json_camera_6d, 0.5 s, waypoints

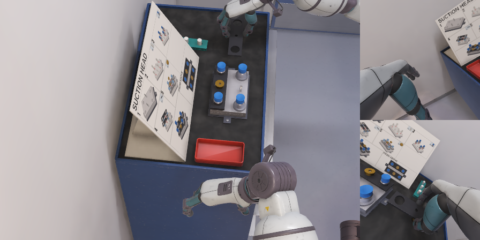R 196 -306 1929, -1 55 83, -99 -11 5, 40, tips 22 28 153, 34 89 155, 9 89 155. L 98 230 1457, 2 55 84, 100 6 -6, 119, tips 22 14 152, 30 -130 154, 6 -130 154. Base. Camera 2489, -2 -55 -84
{"right": {"position": [0.196, -0.306, 1.929], "rotation": [-0.117, 0.828, -0.549, -0.993, -0.105, 0.053], "gripper": 0.040, "thumb": [0.022, 0.028, 0.153], "index": [0.034, 0.089, 0.155], "middle": [0.009, 0.089, 0.155]}, "left": {"position": [0.098, 0.230, 1.457], "rotation": [0.081, -0.836, 0.542, 0.997, 0.058, -0.058], "gripper": 0.119, "thumb": [0.022, 0.014, 0.152], "index": [0.030, -0.130, 0.154], "middle": [0.006, -0.130, 0.154]}, "base": [0.000, 0.000, 0.000]}

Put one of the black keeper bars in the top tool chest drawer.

{"right": {"position": [0.197, -0.308, 1.977], "rotation": [-0.124, 0.837, -0.534, -0.992, -0.108, 0.061], "gripper": 0.026, "thumb": [0.023, 0.047, 0.148], "index": [0.033, 0.078, 0.153], "middle": [0.008, 0.080, 0.152]}, "left": {"position": [0.098, 0.231, 1.457], "rotation": [0.080, -0.834, 0.546, 0.997, 0.056, -0.061], "gripper": 0.119, "thumb": [0.022, 0.014, 0.152], "index": [0.030, -0.130, 0.154], "middle": [0.006, -0.130, 0.154]}, "base": [0.000, 0.000, -0.001]}
